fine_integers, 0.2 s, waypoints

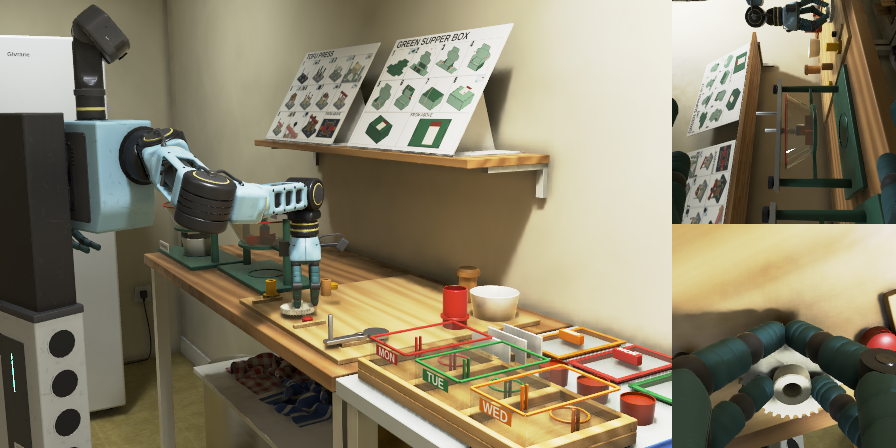R 262 -429 47, 0 0 -100, -69 -72 0, 0, tips 18 -6 130, 19 7 131, -19 23 131, -19 -13 131. L 163 235 155, 21 -98 3, 3 -3 -100, 112, tips 19 66 131, 19 -66 131, -19 -66 131, -19 66 131. Base. Camera -824 -1454 448, 75 65 -16, 65 -76 -1
26246,-42946,4731,29111,-11689,7,0,1827,-579,13046,1857,719,13076,-1857,2318,13099,-1857,-1346,13104,16336,23502,15515,-1945,20641,-21270,11170,1855,6610,13104,1857,-6606,13105,-1857,-6606,13105,-1857,6614,13101,0,0,0

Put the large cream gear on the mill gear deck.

26337,-42759,9211,29112,-11684,-13,0,1827,-389,12962,1857,336,12961,-1857,1828,12970,-1857,-858,12947,16325,23519,15510,-1950,20656,-21260,11170,1855,6610,13104,1857,-6606,13105,-1857,-6606,13105,-1857,6614,13101,-1,-8,-2
